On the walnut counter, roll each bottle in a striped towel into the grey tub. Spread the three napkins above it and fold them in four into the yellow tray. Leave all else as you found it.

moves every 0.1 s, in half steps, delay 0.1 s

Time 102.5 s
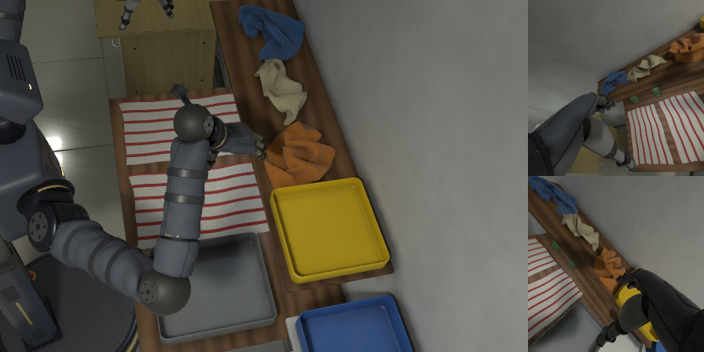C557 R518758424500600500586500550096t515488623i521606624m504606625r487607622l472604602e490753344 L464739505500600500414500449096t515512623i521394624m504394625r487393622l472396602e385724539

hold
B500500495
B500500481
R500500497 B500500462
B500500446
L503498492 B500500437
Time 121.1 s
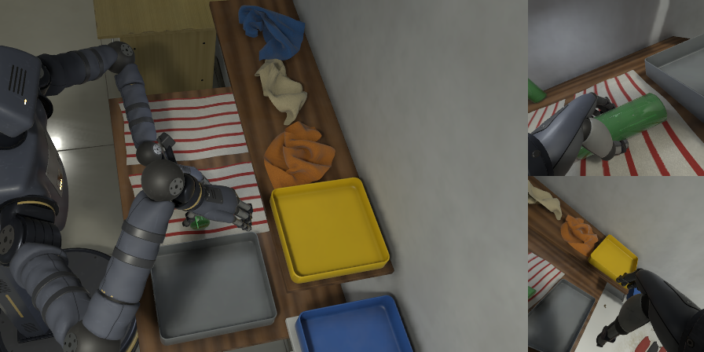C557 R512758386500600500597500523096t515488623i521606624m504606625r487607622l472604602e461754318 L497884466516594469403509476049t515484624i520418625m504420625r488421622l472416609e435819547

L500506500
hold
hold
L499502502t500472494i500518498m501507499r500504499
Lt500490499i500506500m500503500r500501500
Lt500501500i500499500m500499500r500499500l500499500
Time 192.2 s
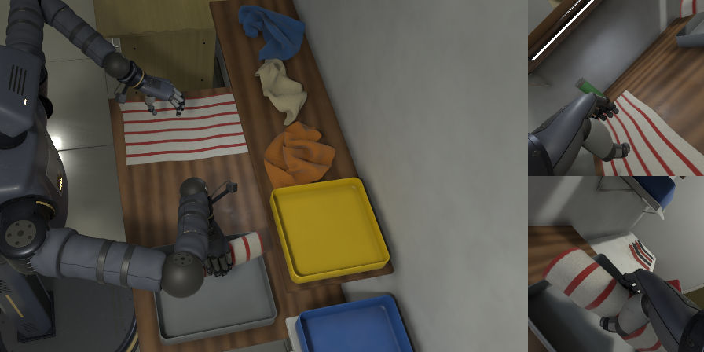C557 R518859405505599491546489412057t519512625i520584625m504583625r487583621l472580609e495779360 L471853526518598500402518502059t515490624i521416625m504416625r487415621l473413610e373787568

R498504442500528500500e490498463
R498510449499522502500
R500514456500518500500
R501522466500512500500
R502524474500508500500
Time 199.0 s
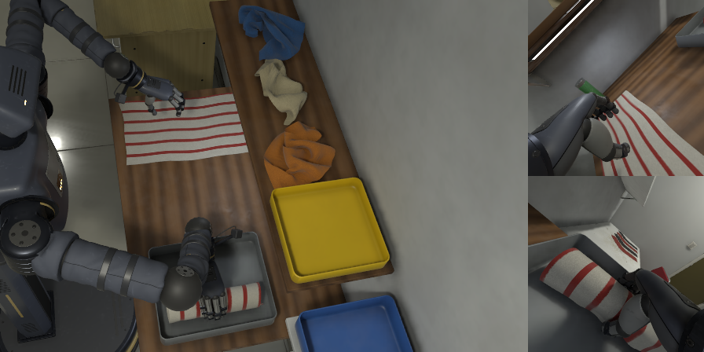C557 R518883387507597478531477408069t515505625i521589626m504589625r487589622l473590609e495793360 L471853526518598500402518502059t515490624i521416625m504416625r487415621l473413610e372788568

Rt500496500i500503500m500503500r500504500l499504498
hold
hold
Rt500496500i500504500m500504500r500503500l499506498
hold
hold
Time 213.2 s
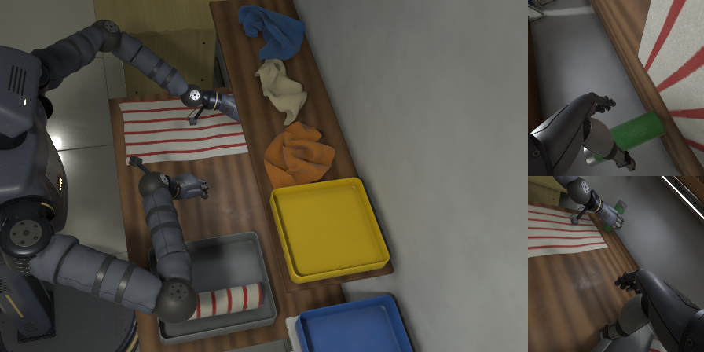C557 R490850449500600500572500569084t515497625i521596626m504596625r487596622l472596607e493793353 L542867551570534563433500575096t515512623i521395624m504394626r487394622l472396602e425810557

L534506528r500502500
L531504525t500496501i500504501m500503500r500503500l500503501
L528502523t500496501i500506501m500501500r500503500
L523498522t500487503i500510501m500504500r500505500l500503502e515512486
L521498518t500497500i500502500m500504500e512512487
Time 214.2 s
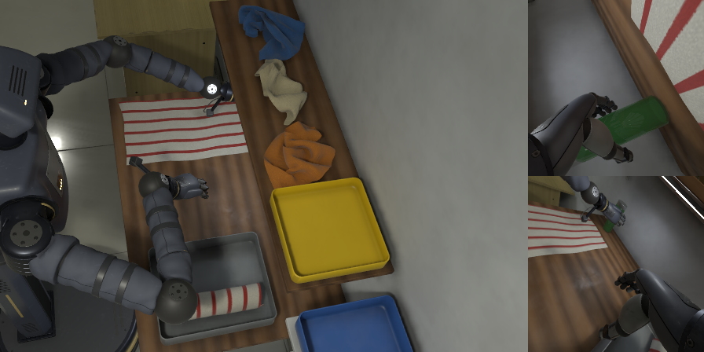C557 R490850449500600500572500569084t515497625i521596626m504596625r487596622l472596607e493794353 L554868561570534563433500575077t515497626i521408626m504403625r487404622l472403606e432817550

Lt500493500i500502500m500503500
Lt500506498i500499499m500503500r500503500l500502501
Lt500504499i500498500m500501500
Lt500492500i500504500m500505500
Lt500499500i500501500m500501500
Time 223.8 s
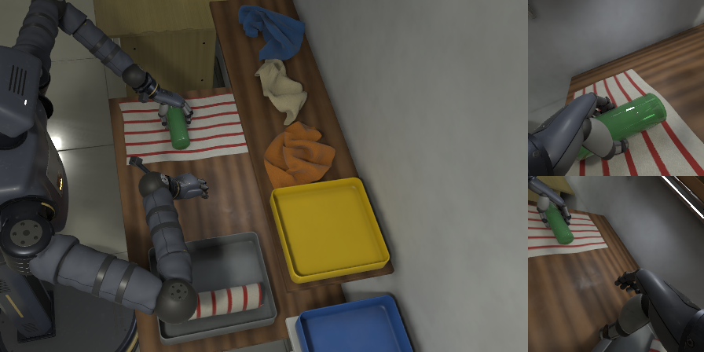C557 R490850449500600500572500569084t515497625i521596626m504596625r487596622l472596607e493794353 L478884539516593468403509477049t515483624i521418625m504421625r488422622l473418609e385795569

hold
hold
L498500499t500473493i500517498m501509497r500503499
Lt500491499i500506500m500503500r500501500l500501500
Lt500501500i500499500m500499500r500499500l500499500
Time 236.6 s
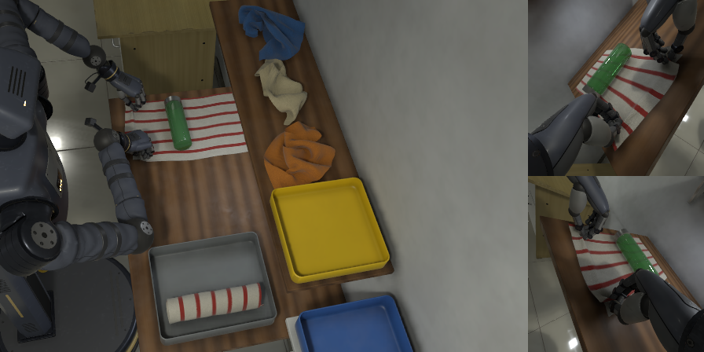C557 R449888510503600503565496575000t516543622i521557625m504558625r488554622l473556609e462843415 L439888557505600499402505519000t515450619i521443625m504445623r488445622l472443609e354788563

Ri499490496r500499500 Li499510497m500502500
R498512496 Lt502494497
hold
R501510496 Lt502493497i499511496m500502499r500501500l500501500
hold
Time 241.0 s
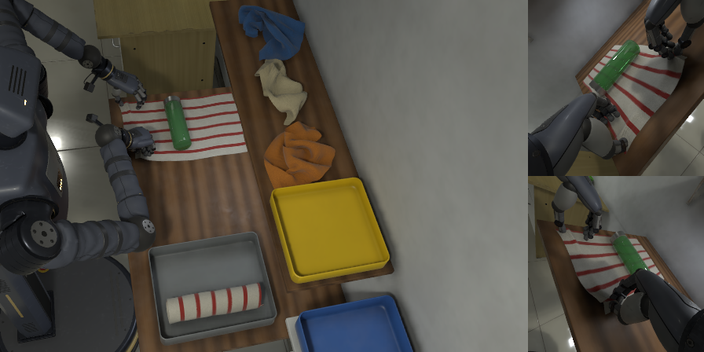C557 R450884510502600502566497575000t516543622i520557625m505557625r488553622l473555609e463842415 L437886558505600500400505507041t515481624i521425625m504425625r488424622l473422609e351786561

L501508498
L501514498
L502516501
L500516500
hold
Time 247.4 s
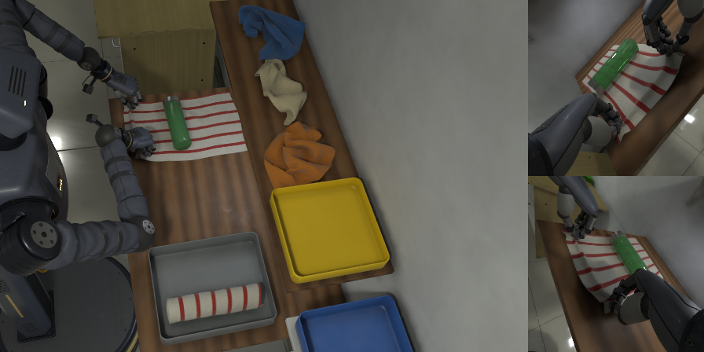C557 R451884510502600502566497575000t516543622i520557625m505557625r488553622l473555609e464842415 L436887558505600500400505507000t515451620i521443625m504444624r488447622l473445609e352786562

R512486504 L515474503501500506500m500503499
R516480505499500502500 L518468503501500506500
R521476505498500503500 L522468504500500507500
R521474505496500505500 L522470504500500507500
R521472505495500504500 L524472505501500506500
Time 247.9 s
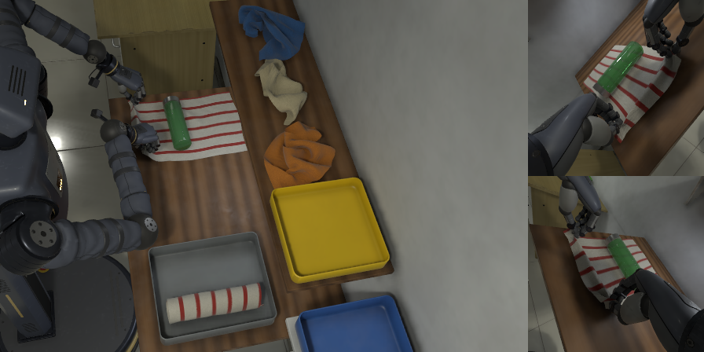C557 R454879511501600501566499575000t516543622i520557625m505557625r488553622l473555609e465840416 L439881559500600500400500507000t514450619i521444625m504445624r488447622l473445609e352786562

R522470507495500504500e516476512 L524472505501500506500
R524472508e524466511 L526472505501500506500
R525476506498500503500e527462510 L528474506501500506500
R528478506e522466507 L530478507501500506500
R531478505e524464505 L531480505499500504500
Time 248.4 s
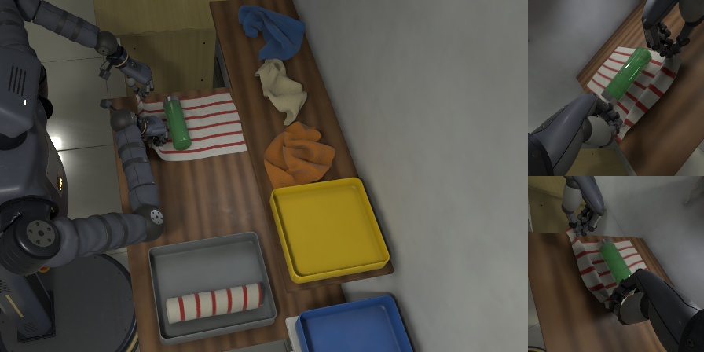C557 R461872513497600497566504575000t516543622i520557625m505557625r488553622l473555609e471831419 L447873561494600500400494507000t514450619i521444625m504445624r488447622l473445609e356786563

R531480505497500500500e524462505 L531480505499500504500
R530482507e518468506 L530482507501500506500
R525484506e514474505 L528482506501500506500
R521486505e513476502 L524486505
R515490503e513476502 L515490503500500503500
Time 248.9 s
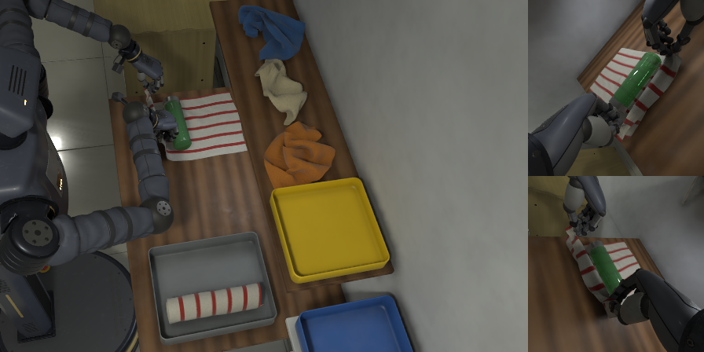C557 R468867515497600496566505575000t516543622i520557625m505557625r488553622l473555609e476823420 L454868562489599500401489507000t514450619i521444625m504445624r488447622l473445609e363787566

R509494502e509482502 L509494502
R504496501
hold
hold
hold
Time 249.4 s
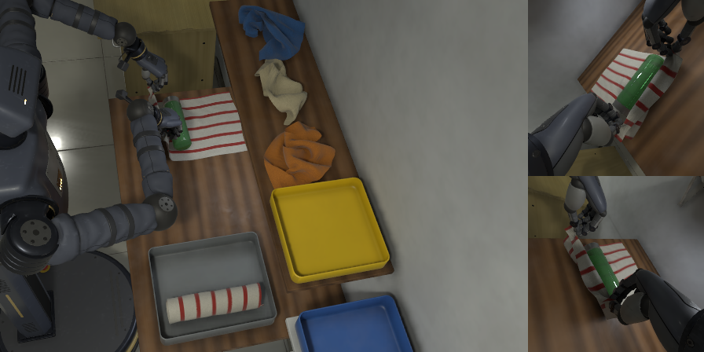C557 R470866516497600496566505575000t516543622i520557625m505557625r488553622l473555609e477820420 L456867563488599500401488507000t514450619i521444625m504445624r488447622l473445609e364787566

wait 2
Re509484502
Re518462503
Re521448505
Re518446506
R501500498e512456507
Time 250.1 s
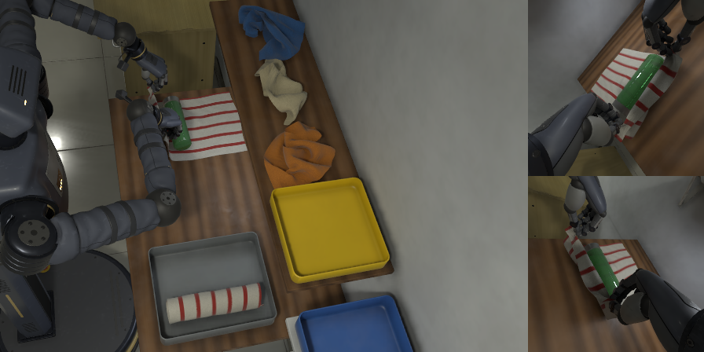C557 R470865516497600496566505575000t516543622i520557625m505557625r488553622l473555609e480814421 L456867563488599500401488507000t514450619i521444625m504445624r488447622l473445609e364787566

R503498500e505480504 L503498500
R507498500e500502500 L509496502
R512498501 L516492502500500503500
R519498501 L523490502
R522498501 L530490503500500503500
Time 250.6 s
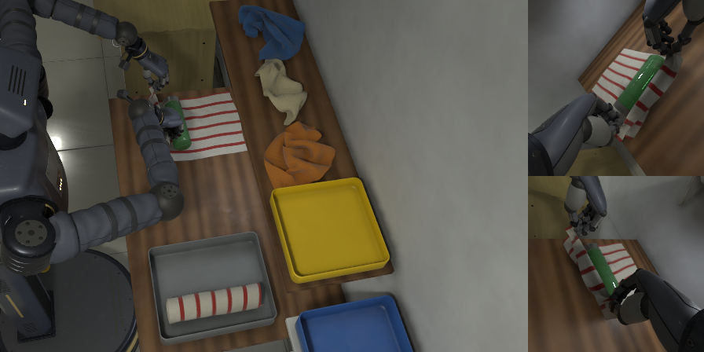C557 R472865516497600496566505575000t516543622i520557625m505557625r488553622l473555609e481809422 L458866563487599501401487507000t514450619i521444625m504445624r488447622l473445609e367788567

R523496502 L529490504500500503500
R523496502500500503500 L529488504500500503500
R525496503 L529488504502500504500
R523498502 L532488504502500504500
R522498504 L532492504501500506500
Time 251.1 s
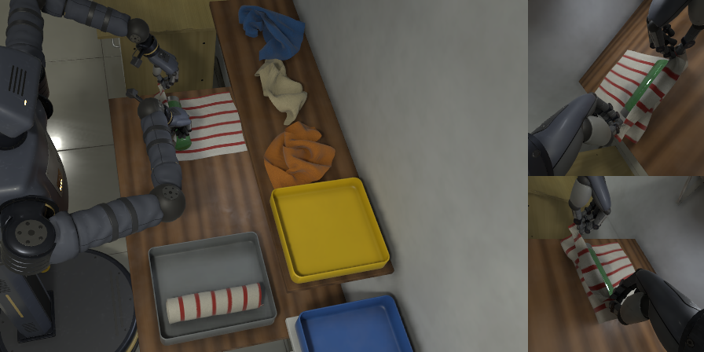C557 R478864517496600496566506575000t516543622i520557625m505557625r488553622l473555609e482808421 L466864564484599501402484507000t514450619i521444625m504445624r488447622l473445609e375788569

R524502505 L531498505
R525504506 L530502507499500504500
R526508505 L528506506501500506500
R525510506 L528510506502502507500
R525512506 L528514506501502506500
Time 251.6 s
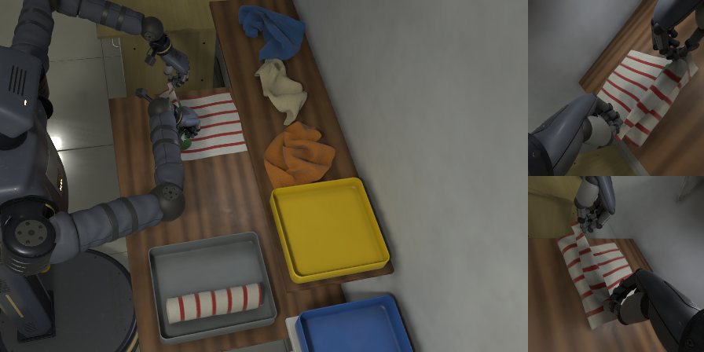C557 R485866518496600496566506575000t516543622i520557625m505557625r488553622l473555609e482809421 L474864566479598501402479507000t514450619i521444625m504445624r488447622l473445609e385788570

R524512505 L528516506501500506500
R524514505 L528516506501498506500
R522518504 L526518505501500506500e546496499
R522520504 L524522505501500506500e542500496
R519522504 L522522504502500507500
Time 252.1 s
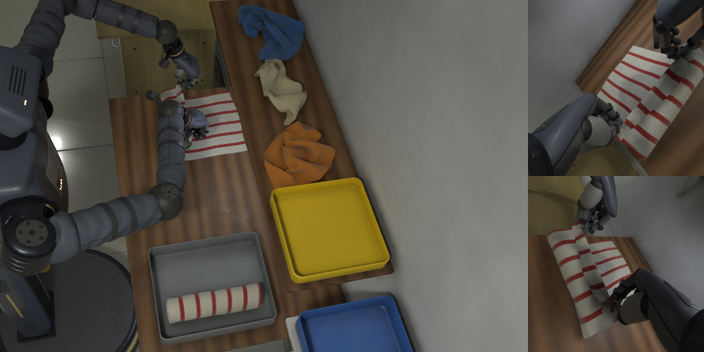C557 R490869520496600496566506575000t516543622i520557625m505557625r488553622l473555609e481810422 L480868567474597502404474507000t514450619i521444625m504445624r488447622l473445609e394789570

R516522505 L519524504502500507500
R516522505 L519524504501500506500
R516524502 L516526505499500504500
R514526501e492504507 L515528503500500503500
R512526501 L513530502500500503500
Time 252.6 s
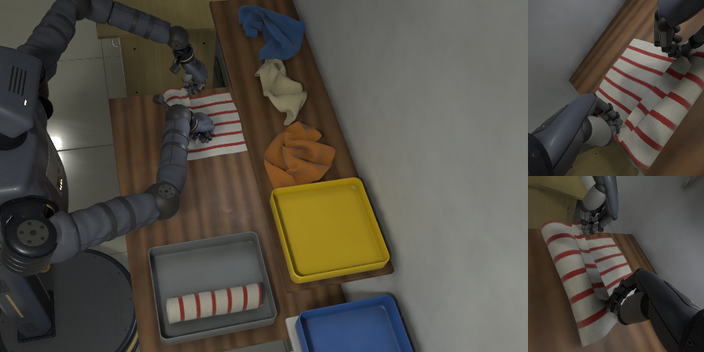C557 R495876521496600496566506575000t516543622i520557625m505557625r488553622l473555609e478813424 L486875569469595502405468507000t514450619i521444625m504445624r488447622l473445609e406792568

R510524503 L510528503500500503500
R508524503 L509526502500500503500
R506520502 L507520500
R504514501 L504514501502500501500
R503508500 L502508501
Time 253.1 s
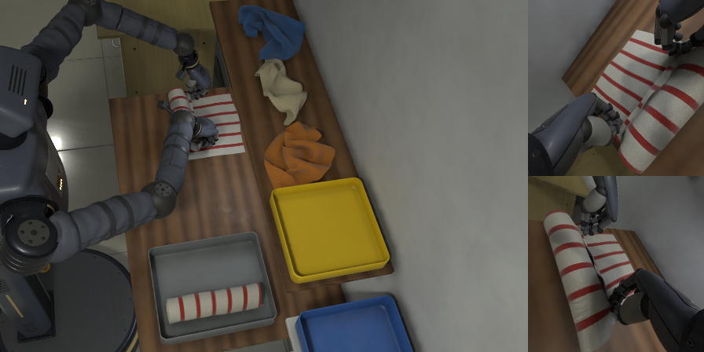C557 R498882521496600496566506575000t516543622i520557625m505557625r488553622l473555609e476815426 L488882569466594502406466507000t514450619i521444625m504445624r488447622l473445609e411794566

hold
hold
hold
L503502500
L504504501
R500502500 L504508501
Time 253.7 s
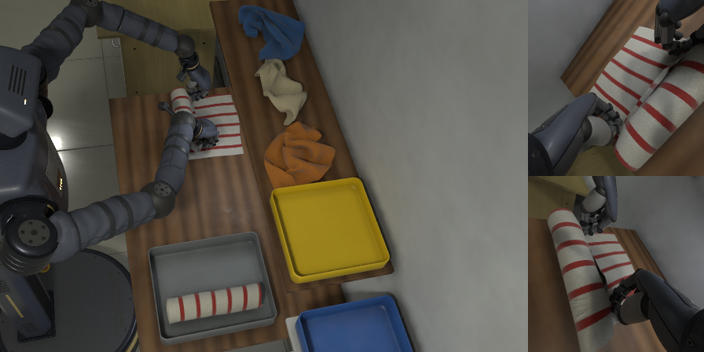C557 R498882521496600496566506575000t516543622i520557625m505557625r488553622l473555609e475815426 L489883570466594503406466507000t514450619i521444625m504445624r488447622l473445609e412795566

L504510501
hold
L502502501
hold
hold
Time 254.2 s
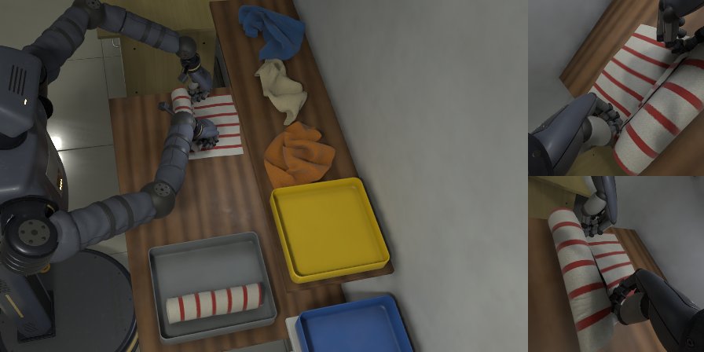C557 R498883521496600496566506575000t516543622i520557625m505557625r488553622l473555609e475815426 L490885570466594503406466507000t514450620i521444625m504445624r488447622l473445609e413795566

hold
R500500500t501513495m500496498 L501500498499500502500
R503502500501498498500t501508497i500493498m500498499r500502500l499502500 L503500500t502498500i500506498m500499500r500498500l499498500
R504504501502496497500t500497501i501500500m500502500r500506500l499506500 L506502499t501510503i500499500m500496501r500494500l499494500
R507506500502494497500t499489502i501504500m500505500r500508500l500506500 L508502499t501517505i500495501m500494502r500492500l500493500
R507506500502492497500t499485502i501508500m500507500r500508500l501507500 L508502499t501519504i500492500m500492501r500492500l500492500
R509506502504492498500t499488502i500506501m500504501l500505500 L508502499t500510502i500496501m500496501r500496500l500496500
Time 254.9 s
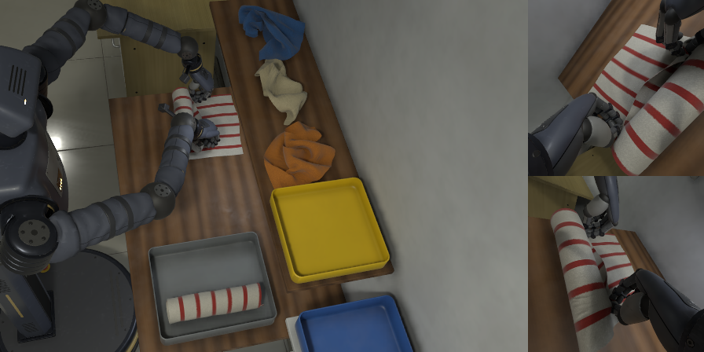C557 R499883522498600497563503577007t515537623i521559625m504560625r488560622l473561609e475816426 L491885570465594502406465507006t515462623i521441625m504441625r488440622l473439609e415796565

R509504502505492496500t500491501i500506501m500505501r500506500l500507500 L510500500t500508500i500494500m500494500r500494500l500493500
R510504500505492496500t500496500i500504500m500504500r500505500l500506500 L512500501t500504500i500497500m500497500r500496500l500496500
R515500496505490496500t500498500r500504500l500504500 L516498502t500505500i500496500m500496500r500496500l500496500
R519496494506490495500 L520496503501500498500r500498500
R518484493506494495500 L519484504499500494500
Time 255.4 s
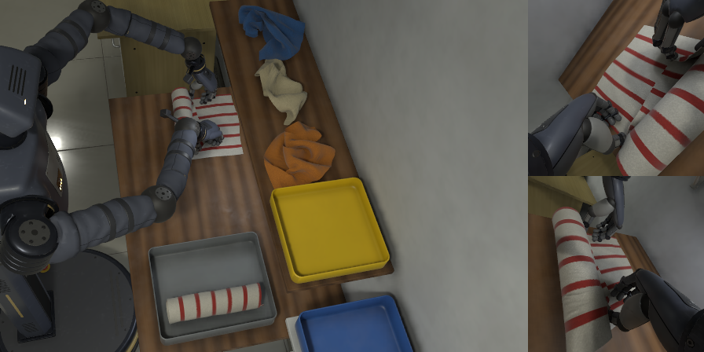C557 R503884522501600502556498583026t515526624i521567625m504567625r488568622l473569609e477817423 L494885570466594502406465507024t515473624i521434625m504433625r488433622l473431609e418797564

R513474492505496496500 L513472502499500492500r500499500
R506460489504500498500 L503458502500500487500
R500452487 L497450500499500484500
R496448485501504498500 L494446498497500483500
R494452481501506498500 L489450494499498482500e451476516
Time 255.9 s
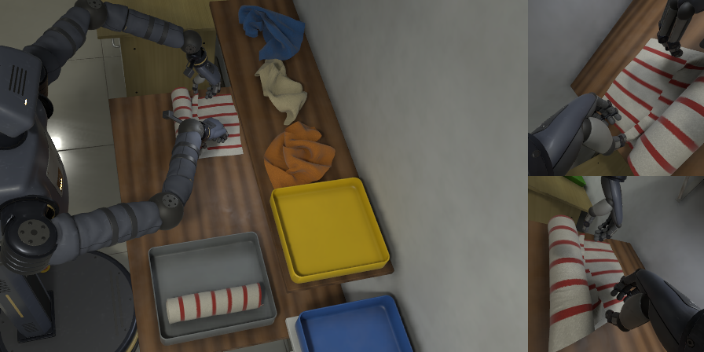C557 R505875520504600505555494583026t515526624i521567625m504567625r488568622l473570609e483813417 L497876571475597502403475507026t515474624i521433626m504432625r488432622l473431609e411794567

R491456471500508500500 L482456487498496479500
R487460460500510500500 L472464477499492477500
R482464450500512500500 L462472467499490474500
R478470442500514500500 L456476462499488472500t500501500i500498500m500499500r500499500l500498500
R480474433500514500500 L454482458499488472500
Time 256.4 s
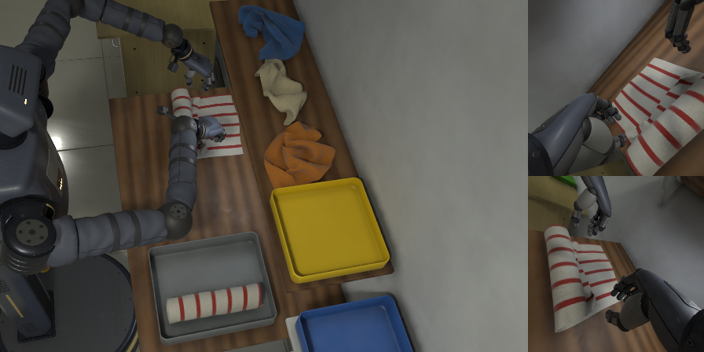C557 R502864510505600506562493578026t515526624i521567625m504567625r488568622l473570609e489810405 L491866565497600500400497501026t515474624i521433626m504432625r488432622l473430609e391789570

R483476428500514500500 L455488457500488473500t500504500i500496500m500496500r500496500l500496500
R486480425500514500500 L456496455502488474500m500497500r500497500
R487484423499514502500e516494437 L458500456503488475500t500502500i500499500
R485486422499512502500e514494438 L459502455502490477500t500503500i500497500m500497500r500497500l500497500
R487486423500512500500e510496440 L458502456502490477500
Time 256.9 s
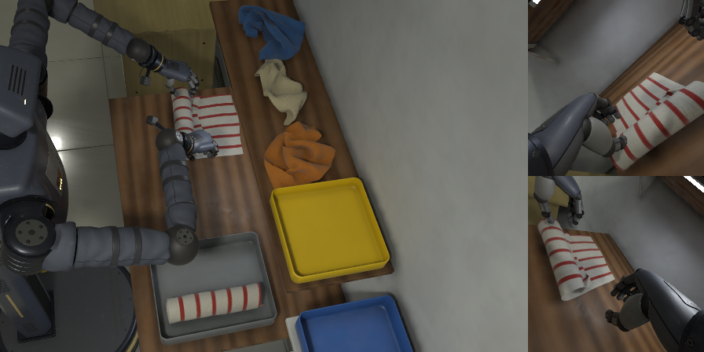C557 R497859490506600506572492569026t515526624i521567625m504567625r488568622l473570609e493810389 L480864554521598503403521491033t515477624i521429626m504429626r487428622l473426609e374789569

R487486423500514500500e507496440 L458502456502490477500t500505500i500495500m500496500r500496500l500496500
R486484418500514500500 L457502454503488475500i500497500m500497500r500497500
R486484418500514500500 L456502452505488474500t500505500i500496500m500496500r500496500l500496500
R486484418500514500500 L457502454505490474500m500497500r500497500l500497500
R488488432497510500500 L465502459504492478500t500503500i500497500m500497500r500497500l500497500
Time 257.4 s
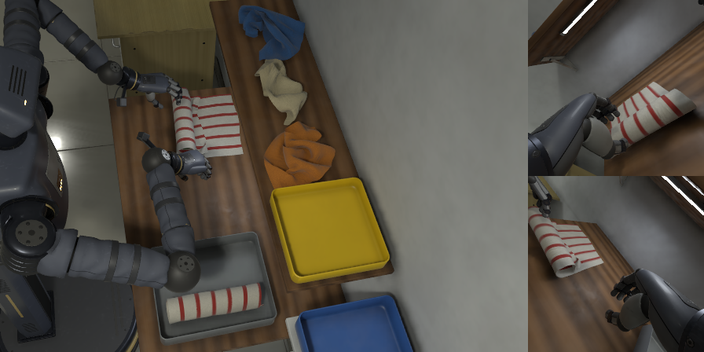C557 R494855471507600506579491560026t515526624i521567625m504567625r488568622l473570609e494810375 L470864543539592508410540483044t515483624i521423626m504424626r487423622l473421609e368788567

R493492452497508500500 L477500471501494486500
R496496475e500492480 L486500485499496492500
hold
R501500498500500500500
hold
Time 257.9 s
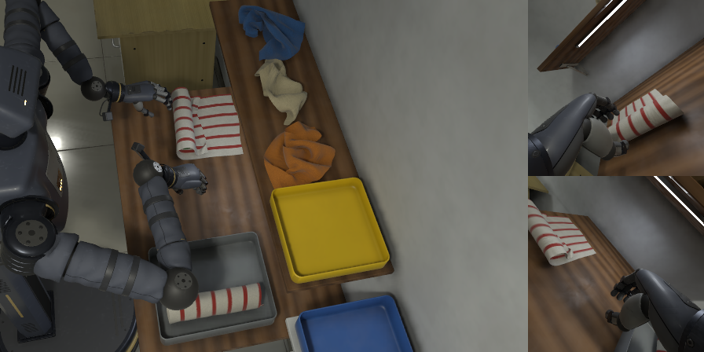C557 R492853460508600505583491555026t515526624i521567625m504567625r488568622l473570609e494809366 L464864537550586511417551479050t514486624i521421626m504421626r487420622l473418609e369789568

hold
Lt505498501i500496500m500499500
Lt529484499i501481498m500488501r500495500l499499500
Lt549461487i503460490m500465500r499483500l497492498
Lt547442469i504451479m500444489r497460494l492477491
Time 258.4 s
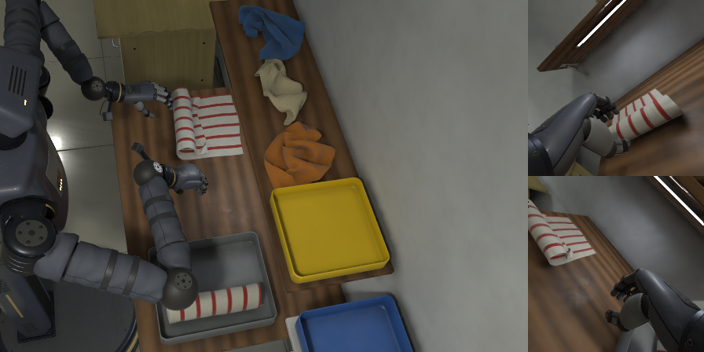C557 R492853460508600505583491555026t515526624i521567625m504567625r488568622l473570609e494809366 L465864537550586511416551479052t534477625i522407625m504412627r487417622l472417609e369789568

Lt519434456i504461477m501444477r496448482l490470485
R498500499 Lt491447462i503478482m501464478r497462481l492475485
Lt485470478l495482485
Lt489489492i501495495m500496495r499490491
Lt494497500m500499498r499494494l499495494
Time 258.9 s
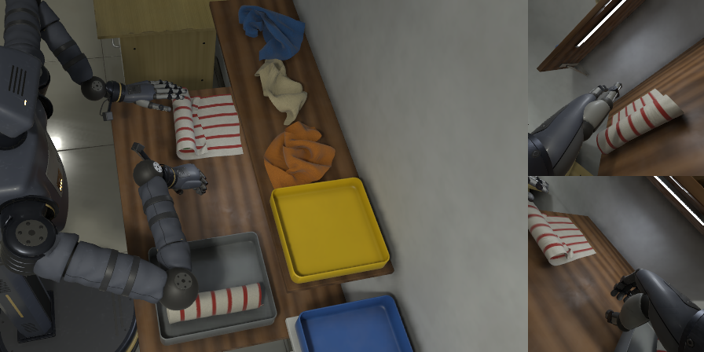C557 R492853460508600505583491555026t515526624i521567625m504567625r488568622l473570609e494809366 L465864537550586511416551479030t560398574i527359598m504347603r483361603l461380589e369789568

L501504498t497499500i500499499m500500499r500496496
L503508500t498499500m500501500r500499498
L506516499m500497496r500499499
L508526499503502500500
L511538498
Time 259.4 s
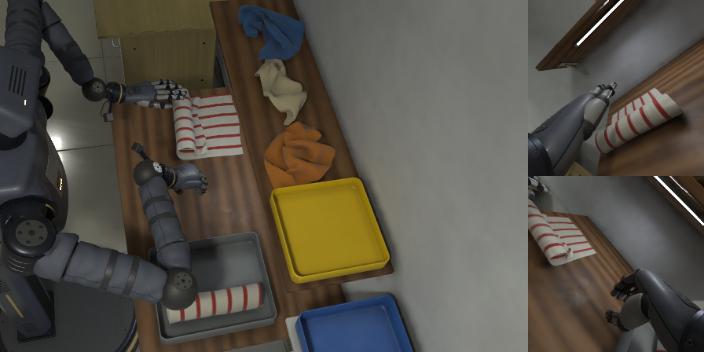C557 R492853460508600505583491555026t515526624i521567625m504567625r488568622l473570609e494809366 L465866537550586511416551479027t556396574i527357597m504351607r482355597l460377585e372790568

L514548498500502500500
L516554499500504500500
L514554501
L510548500
L507540498501500498500
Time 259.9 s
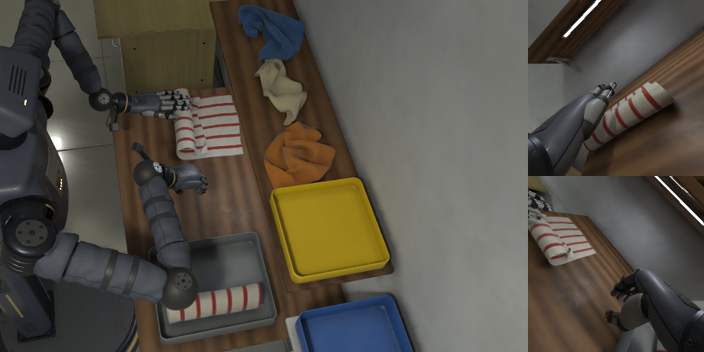C557 R492853460508600505583491555026t515526624i521567625m504567625r488568622l473570609e493809366 L469880536550586511416551482027t556396574i527357597m504350606r482355597l460377585e383797569

L504532498
L502522501
L502514501
L500508500
L498504499
